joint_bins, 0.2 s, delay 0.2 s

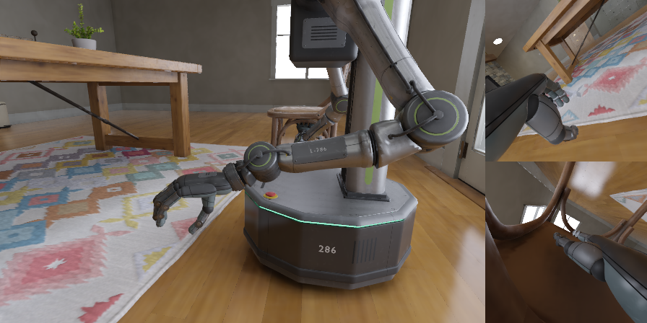R joints -25 32 64 -83 -97 -32, 60 -789 453, -13 -36 92, 7 -93 -35, 58, tips 82 104 103, 41 173 112, 7 187 116, -27 176 112, -58 147 98. L joints -34 24 113 -13 -21 42, 358 471 301, 41 11 -90, -87 -23 -43, 55, tips 18 -19 148, 25 -92 149, 5 -92 149, -15 -93 145, -33 -95 130. Torso joints 358. Camera 74 1044 613, 21 -94 -26, -98 -22 0

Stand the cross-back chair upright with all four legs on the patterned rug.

127 132 131 124 120 129 129 128 128 128 128 128 128 128 128 128 128 128 128 128 128 128 128 128 128 128 128 128 124 128 128 128 128 128 128 128 128 128 128 128 128 128 128 128 128
